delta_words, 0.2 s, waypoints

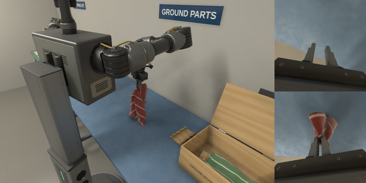R 2 528 1000, -6 99 13, 68 14 -72, 9. L -380 560 1279, -1 100 0, 79 1 -62, 29. Base. Camera 803, -1 49 87, 100 1 0

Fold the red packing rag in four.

R right 6 up 2 near 4 tipaway 0 close 2 L away 1 B500500500
